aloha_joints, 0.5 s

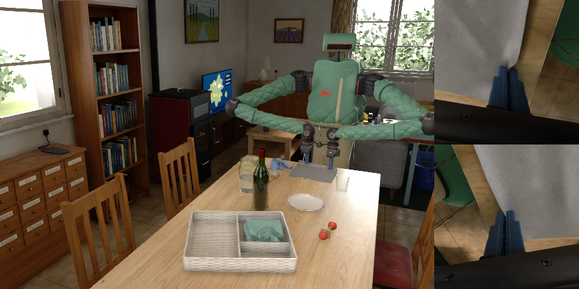R joints 73 41 -103 129 75 -79 4, 470 -74 36, -18 1 -98, 98 -6 -18, 2. L joints 74 39 -110 133 57 -78 7, 463 70 13, 5 -1 -100, -100 6 -5, 2. Torso joints 702. Base. Camera 2655 321 811, -87 -40 -30, -42 91 0
[1.296, 0.675, -1.916, 2.318, 0.995, -1.361, 0.117, 0.02, 1.270, 0.707, -1.793, 2.249, 1.301, -1.385, 0.061, 0.02, 0.702, 0.000, 0.000, 0.000]

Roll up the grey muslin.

[1.294, 0.676, -1.916, 2.316, 0.985, -1.359, 0.117, 0.04, 1.270, 0.707, -1.793, 2.249, 1.301, -1.385, 0.061, 0.05, 0.702, 0.000, 0.000, 0.000]
